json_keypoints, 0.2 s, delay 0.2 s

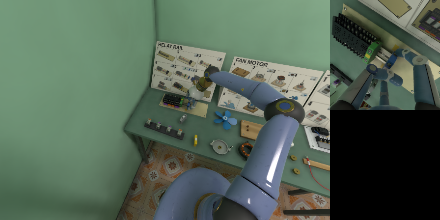R 579 234 33, -3 33 -94, 1 -94 -33, 52, tips 0 28 103, 34 16 149, -33 15 149. Base. Head 20 53. Camera 10 176 687, 57 21 -80, 35 -94 0
{"arm": {"points": [582.3, 193.9, 145.8, 578.7, 267.5, 44.5, 579.2, 199.7, 20.7], "thumb": [0.0, 28.2, 102.8], "index": [34.4, 15.8, 148.9], "middle": [-32.6, 14.8, 149.2]}, "base": [0.0, 0.0, 0.000], "head": [0.352, 0.921]}

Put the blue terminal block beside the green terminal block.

{"arm": {"points": [582.0, 220.1, 145.5, 578.4, 287.0, 41.9, 578.8, 232.9, 22.8], "index": [21.3, 14.2, 146.6], "middle": [-19.0, 13.4, 146.6]}, "base": [0.0, 0.1, 0.000]}
